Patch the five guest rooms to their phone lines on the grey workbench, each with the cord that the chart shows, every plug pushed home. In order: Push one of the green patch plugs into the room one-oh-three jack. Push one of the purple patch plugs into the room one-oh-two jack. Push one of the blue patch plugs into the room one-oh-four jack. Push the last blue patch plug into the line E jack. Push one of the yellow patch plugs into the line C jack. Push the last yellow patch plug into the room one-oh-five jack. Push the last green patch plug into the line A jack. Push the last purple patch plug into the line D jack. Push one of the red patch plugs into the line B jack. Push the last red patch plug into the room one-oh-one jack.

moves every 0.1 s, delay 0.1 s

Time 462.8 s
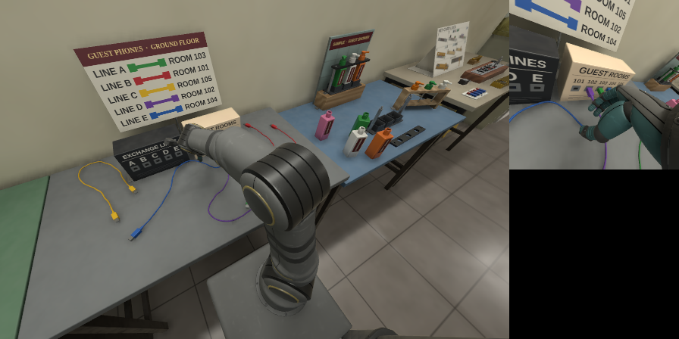C549 R455620365472596508525500597029t512519604i518560605m503561605e512549279

R473500466500473500500
R473500466500473500500
R473500466500473500500
R473500467500473501500
R473501467499473501500
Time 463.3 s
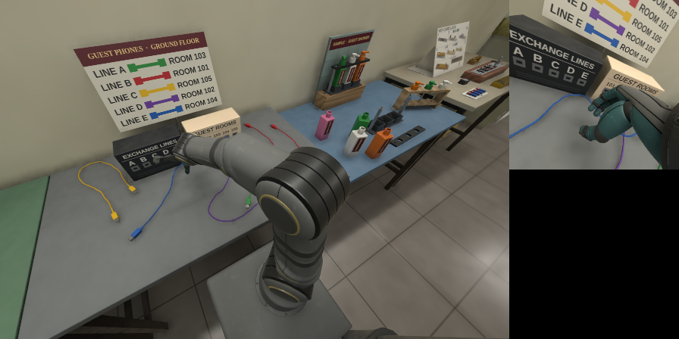C549 R443621350471596496485500599029t512519604i518560605m503561605e517548276

R473501467499473500500
R473500467500473500500
R473500467500473500500
R473500467500473500500
R473501466500473500500
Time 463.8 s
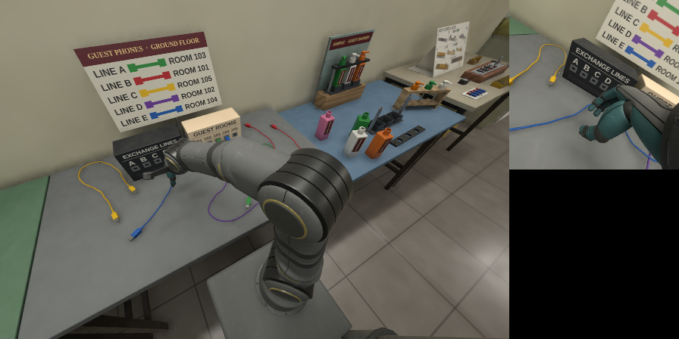C549 R434621338474596487454500589029t512519604i518560605m503561605e517548276

R472503465500473500500
R471505465500473501500
R470510463499473501500
R470515463499473501500
R471521464500476500500
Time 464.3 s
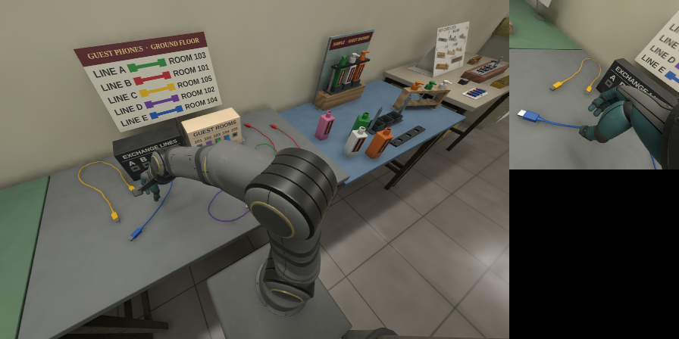C549 R421623322482596477423500564029t512519604i518560605m503561605e510549277

R474524468500480500500
R482520477500486500500
hold
hold
hold
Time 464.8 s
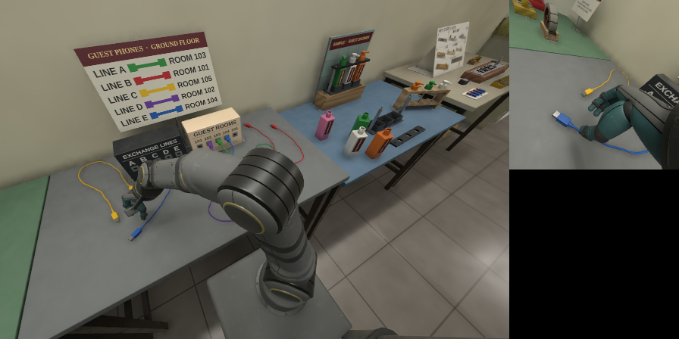C549 R414630312487596474411500546029t512519604i518560605m503561605e504550279

hold
hold
R497509492t500501500i499499500
R493518485t501507499i499495499m500498499
R492525482t500501500i500498500m500499500
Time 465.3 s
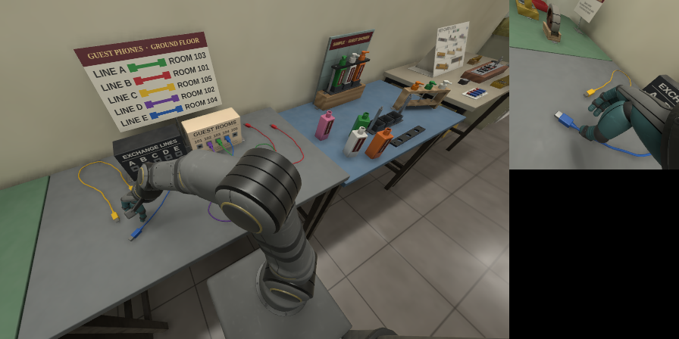C549 R413632311487596474411500545028t513519604i518560605m503561605e503550279

R494527486t501507499i500495499m500497500
R497525492t500498501i500501501m500499501
R499522497t500502500i500498500m500499500
R500514500t499497501i500502500
hold
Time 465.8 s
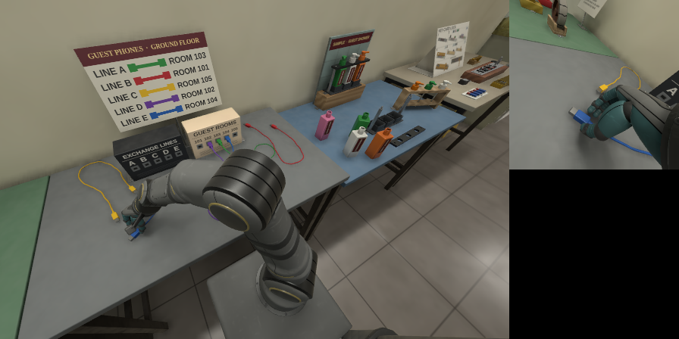C549 R411642306487596474411500545022t513523604i518556605m503558605e499552280

Ri500502500
Rt500502500i500498500m500498500
R501501500t500505500i500496500m500496500
Rm500496501
R501501500t500504500i500496500m500496501
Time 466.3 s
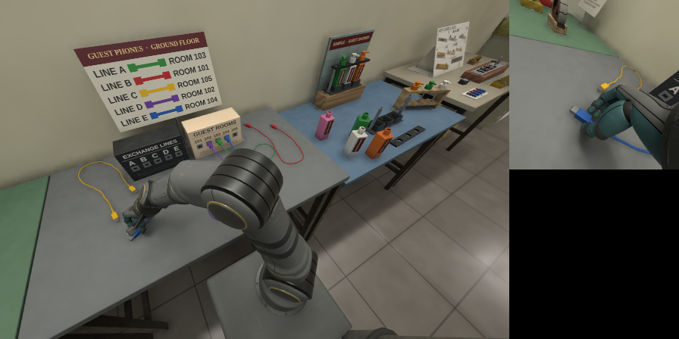C549 R411643307487596474411500545017t513525604i518554605m504555605e498552281

Rt500504500i500496500m500496501
Rt500504500i500496500m500495500
Rt500501500i500499500m500495500
Rt500499500i500501500m500495500
Rm500496501
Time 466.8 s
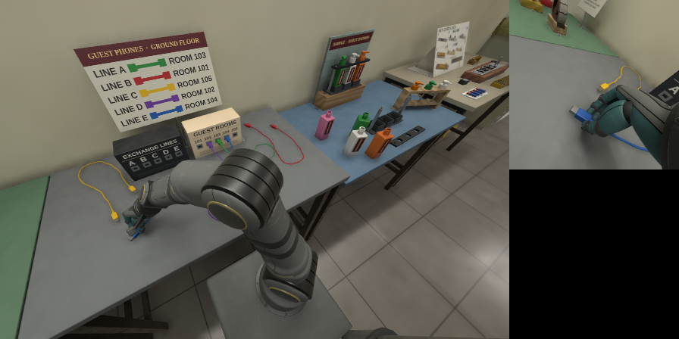C549 R411642307487596474411500545011t513527605i518553605m504549605e498552281

Rt500502499i500498499m500501500
Rt501510497i500494498m500500499
Rt501517495i499490497m500498498
Rt502519493i499489496m500496498
Rt502517494m500495498
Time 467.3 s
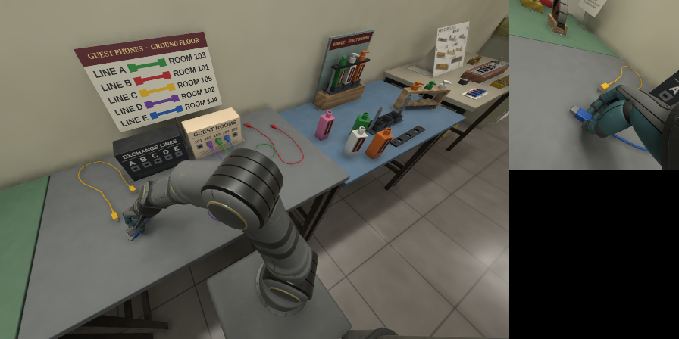C549 R411643306487596474411500545009t513529604i518552605m504549604e498552281

Ri500489496
hold
hold
R502490504500503500500
R504479508500507500500
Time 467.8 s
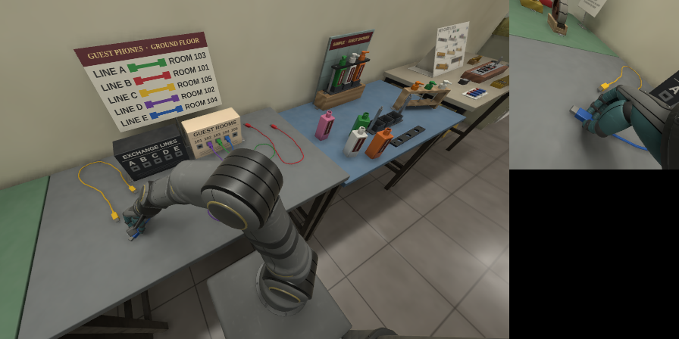C549 R411642307487596474411500546008t513529604i518551605m504549604e499552281

R507467514500513500500t501514495i499490497m500496499
R510462519500518500500t501511497i499492498m500497499
R511465522500522500500
R512471524500524500500
R512479525499525500500
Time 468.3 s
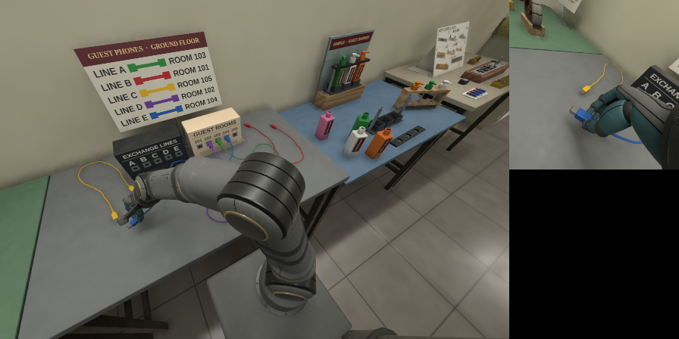C549 R414631312482596477422500562009t512529604i518552605m503549605e504550277

R512485525500526501500
R511490525500526501500
R511493524500526500500
R511496524500526500500
R511498524500526500500
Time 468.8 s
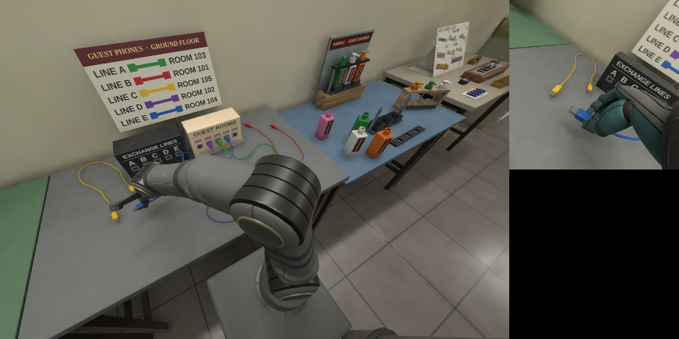C549 R418626322475596485450501586009t512529604i518551605m503549605e508549274

R511499524501526500500
R511499523501526500500
R511499523501526501500e488503492
R511499523500526501500
R511499523500526501500
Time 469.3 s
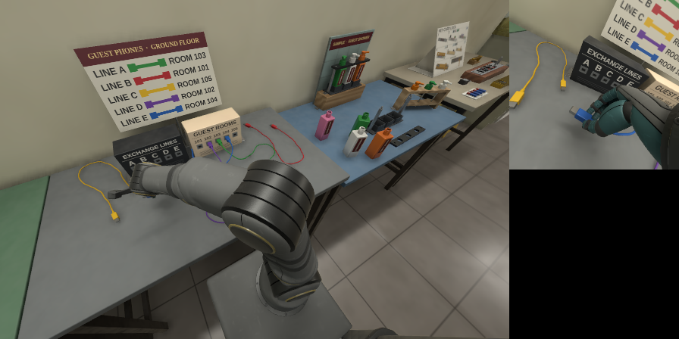C549 R423626331471596495482500598009t512529604i518551605m503549605e505550272

R510499523500526500500
R510499523500526500500
R510500523500526500500
R511500523500526500500
R511500523500525500500
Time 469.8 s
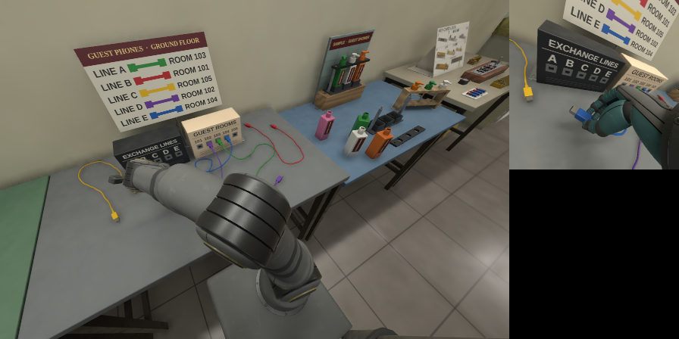C549 R427626341471595505518501598009t512529604i518551605m503549605e497552270

R511500522500525500500
R511500522500525500500
R510500522500526499500
R510500523500526499500
R510500523501526500500
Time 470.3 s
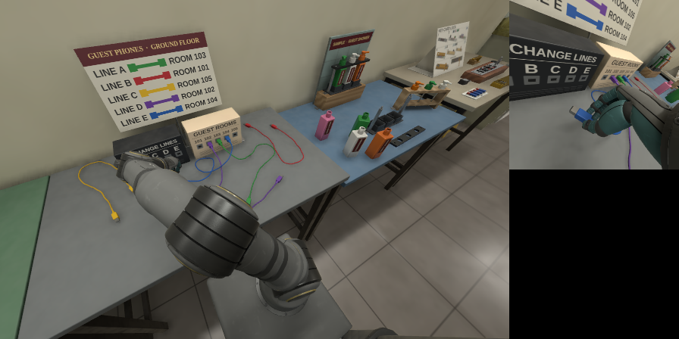C549 R430625349474596513547501588009t512529604i518551605m503549605e490556269

R510500524501525500500
R509500525501525500500
R508501526500525500500
R505503528500525500500
R502505529500523500500t502512496i500491497
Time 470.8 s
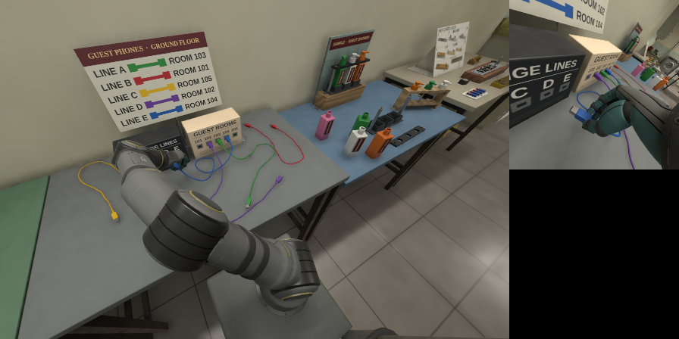C549 R434626359481596523576500565009t512529604i518551605m503549605e477565274

R497508530500520500500t502514495i499490496m500496498
R494510528500515500500t502516494i499488495m500495498
R494509520500510501500
hold
R499502505
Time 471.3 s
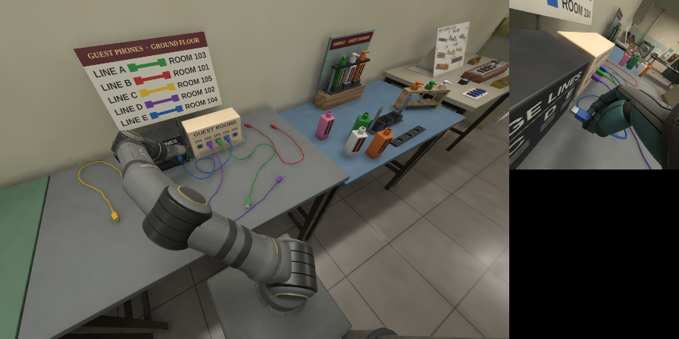C549 R433629368486595526588500548008t512529604i517551605m503548605e470575283

Rt502511496i500492497m500498499
hold
hold
R500499503
R500499505
R499499507
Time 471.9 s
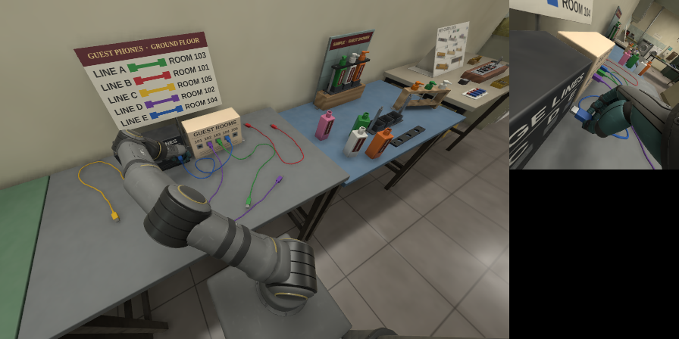C549 R432629369486595526588500547009t513528604i517551605m503549605e469576284

R498499507
R498500507
R498500506
hold
hold
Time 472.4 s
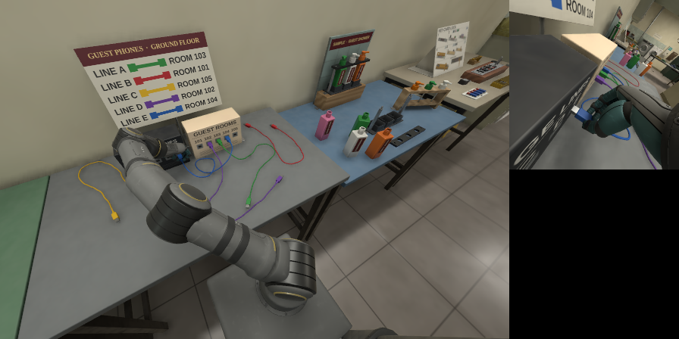C549 R432629371486595526588500547009t512528604i517551605m503549605e469577286

Rt502513496i500491497m501496499
Rt502515495i500489496m501496498
Rt502516494i500488496m501495498
hold
R499500502t503520492i499486494m500494497
R498500503t505532484i498478490m500490495
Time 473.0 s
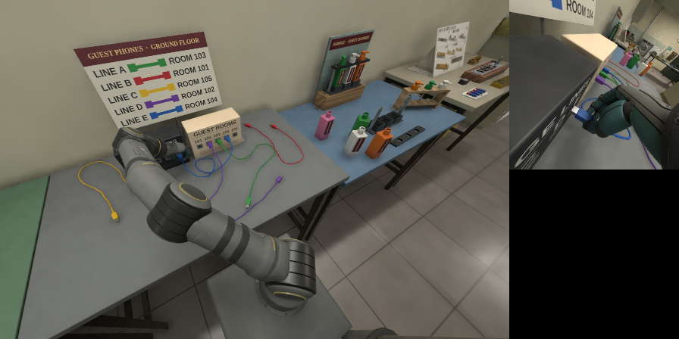C549 R431629372486595526588500547008t512529604i518551605m504549605e469578287

R496500504t506537478i498474486m500487493
R495500506t507538477
R494500508i498473485m501487493
R494500510t507538476i498473486
R495500510m503487494
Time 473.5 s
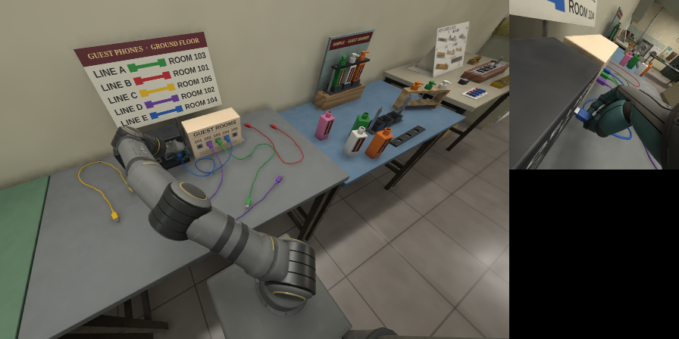C549 R430629373486595526588500547007t511530604i517551605m501548604e468579288

R495500510500499500500
R494501510
R493500510
hold
hold
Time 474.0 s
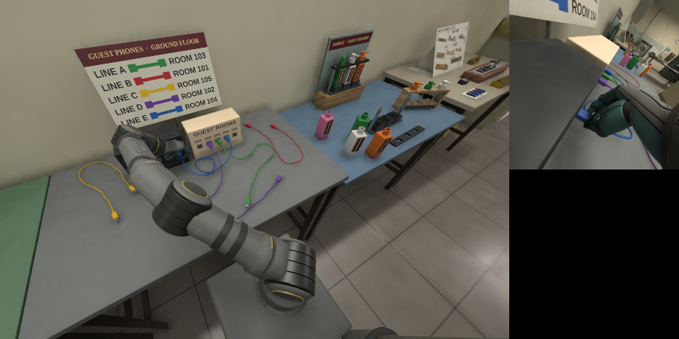C549 R430629378487596525588500547007t511531604i518551605m504549605e468581296

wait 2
R498500504t503521491i499485494m500492497
R500500502t499500500i500499500m500499500
R500500501t500499500i500501500m500501500
Rt500499500i500502500m501502500
R500501501t501499500i500502500m501503500
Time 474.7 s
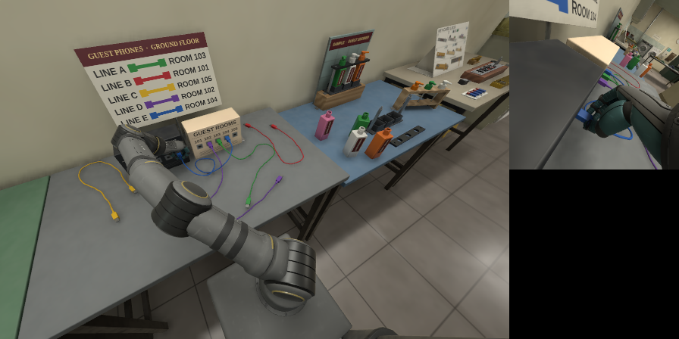C549 R430629374486596526588500547010t511528604i518553606m503550605e468580290

Rt500498499i500502499m501503500
Rt501493500i500506500m500507501
Rt501494500i500505500m500508501
Ri500503500m500509501
R501498499t501496500i500502500m500505500
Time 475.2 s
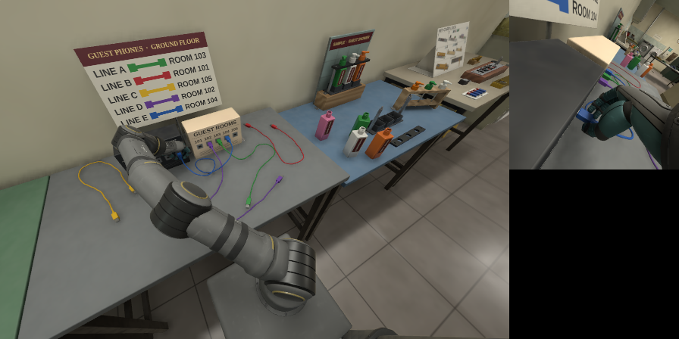C549 R430629374486596526588500548022t512523604i518559605m503557605e468580290

R504489494499499500500t501496500
R507479488497497499500
R509473480494493497500
R510474474491489494500
R508481470489486492500
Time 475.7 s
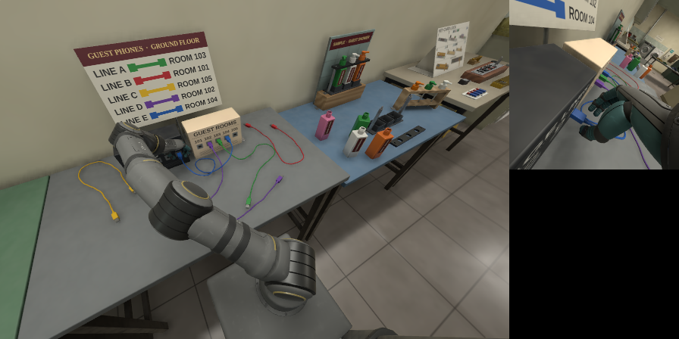C549 R431624371486596523587500550028t513519604i518560605m503561605e470576287

R506488470488484491500
R504493470488484491500
R504496470488484490500
R504498468489484490500
R503499465489484489500
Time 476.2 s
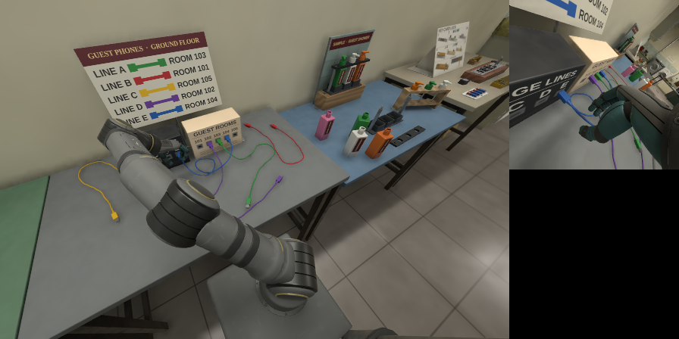C549 R434619359494600507575500566029t513519604i518560605m503561605e475568281

R503499465491485490500
R503499467492488491500
R502499477495492494500
R502500487
hold
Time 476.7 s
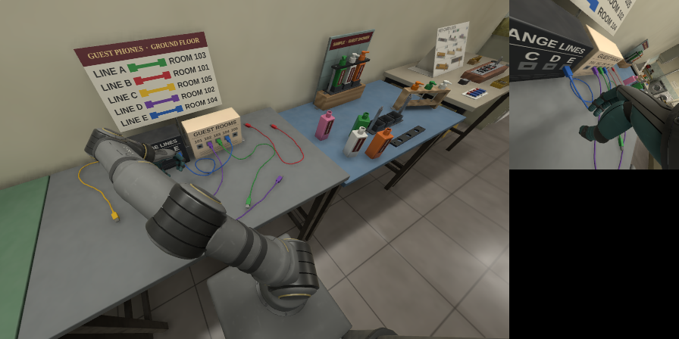C549 R435619345507600495561500579029t513519604i518560605m503561605e479564276

hold
hold
hold
B501504500
B502515500
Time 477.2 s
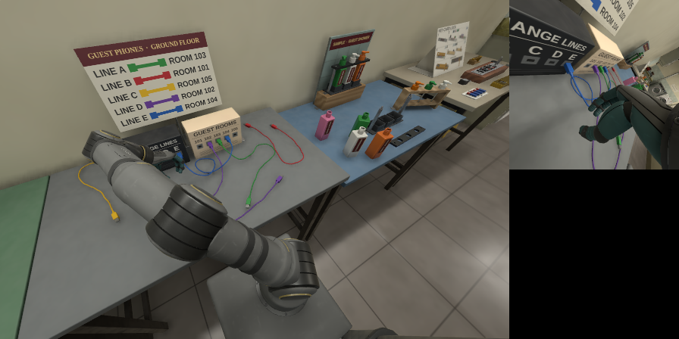C549 R435619344508600494560500580029t513519604i518560605m503561605e479563275

B505530499
B507544499
B509554500
B509558500
B509556500
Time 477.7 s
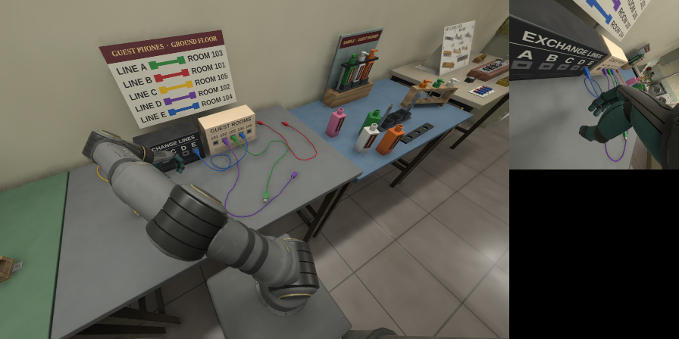C549 R428612347508600494559500581029t513519604i518560605m503561605e476557280

B508549500
B506537500
B503522499
hold
hold
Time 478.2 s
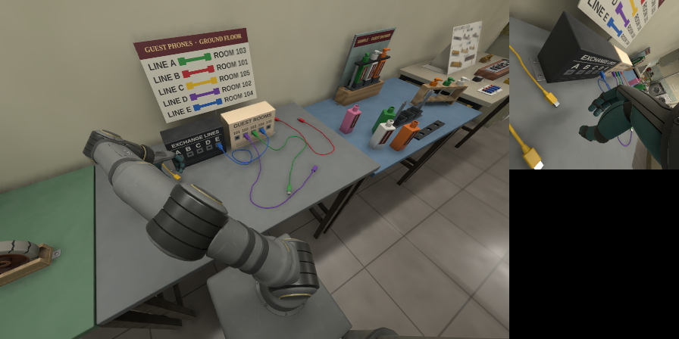C549 R433618349508599494559500580029t513519604i518560605m503561605e478562281

hold
hold
hold
hold
hold
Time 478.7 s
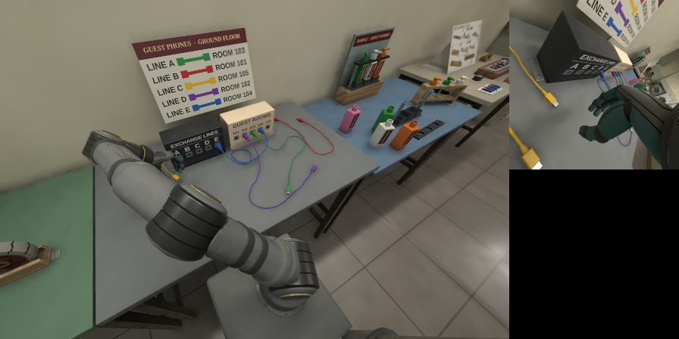C549 R432620347508600494561500580029t513519604i518560605m503561605e475565278

R497509508
R493520516499500499500t500505500i500497500m500498500
R488531525498501498500t500501500i500498500
R486537531498501497500t500503500i500497500
R485539531t501509498i500493498m500496499
R486539529498500498500t500501500i500499500m500499500
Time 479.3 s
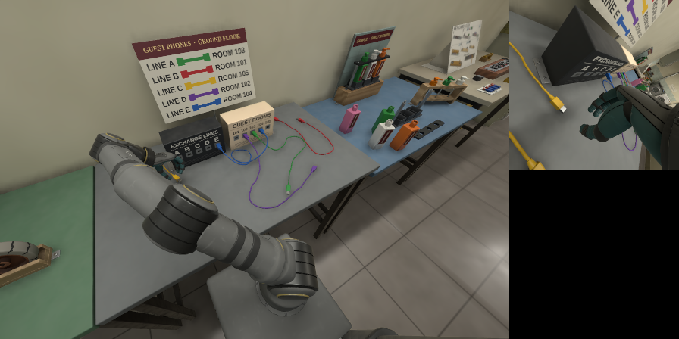C549 R429628353510599493561500579025t513521604i518558605m503559605e470571283

R489534522t500507499i500496499m500497499
R492529516t499496501i500504501m500501500
R494524509m500501501
R496519506t500495501m500501501
R497513503
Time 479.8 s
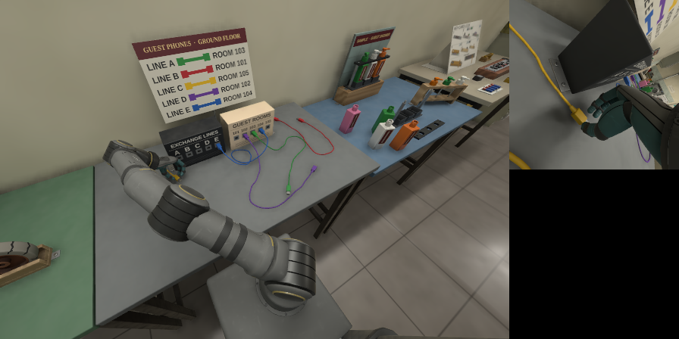C549 R425641361512599491561500579020t513524604i518556605m503557605e463583292

hold
hold
Rt500503500i500498500m500497500
Rt500505500i500496500m500495500
Rm500495500
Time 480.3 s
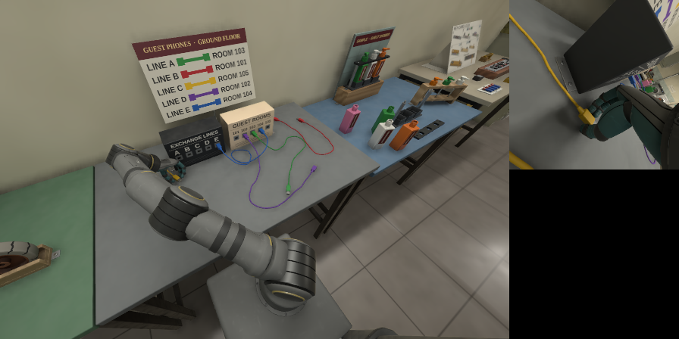C549 R424644362512599491561500579023t513522604i517557605m503557605e462585293

Rt500504500i500495500m500495500
Rt500504500i500495500m500495500
Ri500495500m500495500
Rt500499500i500494500m500499500
Ri500494500m500500499
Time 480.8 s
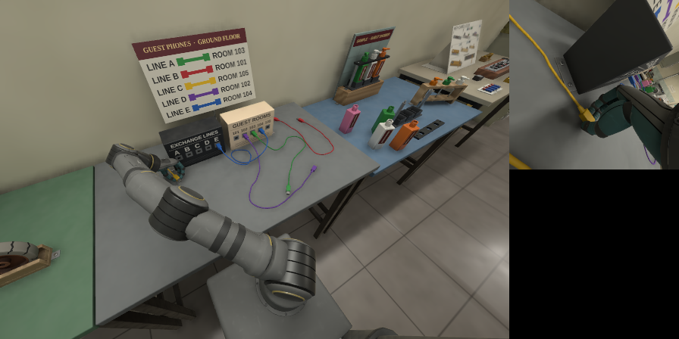C549 R424644362512599491561500579013t513527605i517553606m503551606e462585292

Rt500502499i500498499m500498499
R500502500t500510497i500495498m500495498
Rt501517495i500492497m500493498
Rt502520493i500489496m500493497
Ri500489496
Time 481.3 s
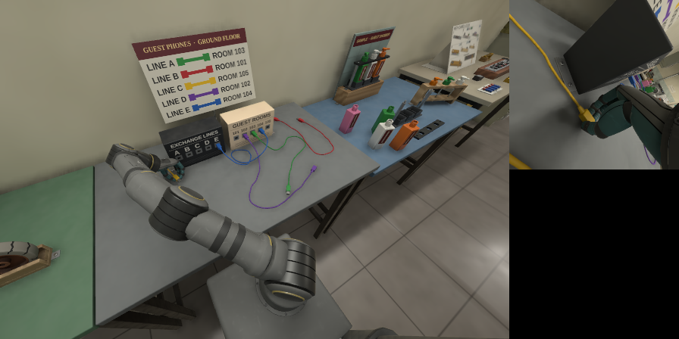C549 R424644362512599491561500579010t513527604i517551605m503550606e462585293

Rt501517494m501492497
hold
hold
R507501495
R513501490
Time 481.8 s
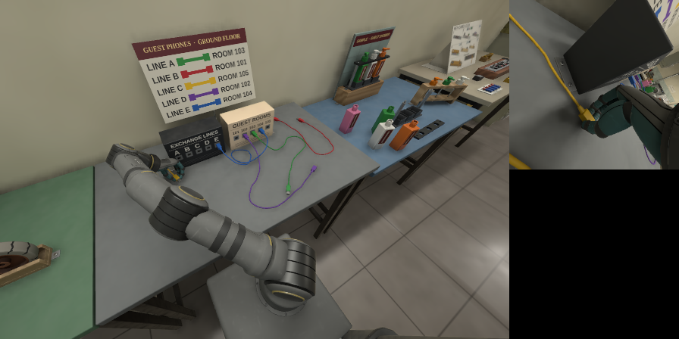C549 R424644362512599491561500579010t513528604i518551605m504550606e463584292

R519501486
R521501485t501513496i499492498m500494498
R516501488t500505499i500497499m500498499
Rt500499500i500501500m500501500
Rt500499500i500502500
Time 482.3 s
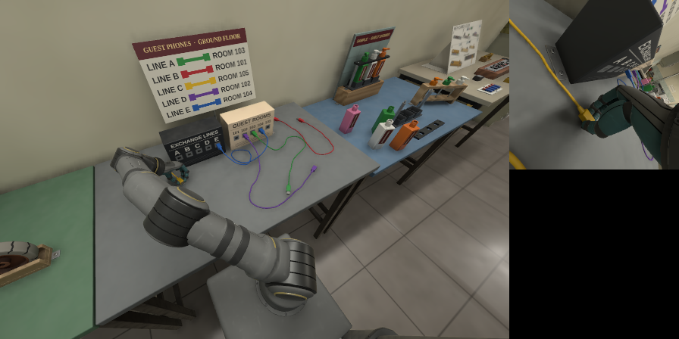C549 R429644358511599491561500579010t513527604i518550605m504550606e465578287

R503501499t500499500i500502500m500502500
Rt500498500i500503500m500503500
Rt500496500i500506500m500506500
Rt500496499i500507500
R501501500t500495500i500507501
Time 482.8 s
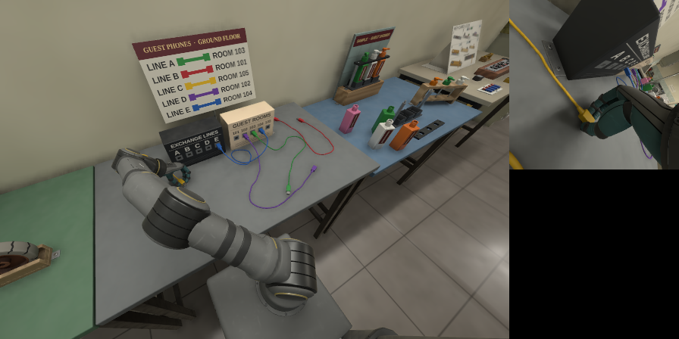C549 R430644357512599491561500579018t513524605i518554605m504554606e466577286

Rt500496500i500506501
R500501501499500499500t500500501m500500499
R498500503498497496500t500502500
R495500505495493493500i500504501
R493500507493489490500
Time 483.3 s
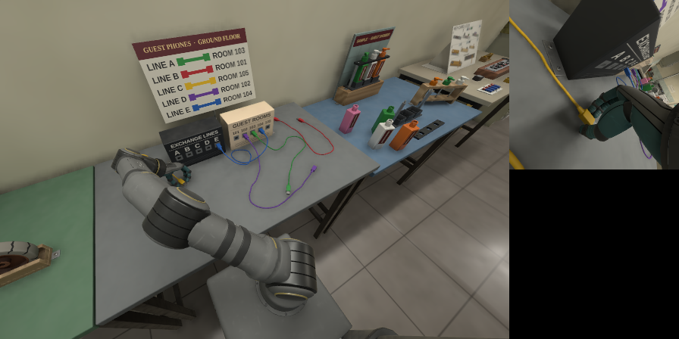C549 R430644357513599491561500579024t513520605i518558605m504556605e465577287

R492500508493488490500
R494500506494491492500
Ri500501500
Ri500499500
hold
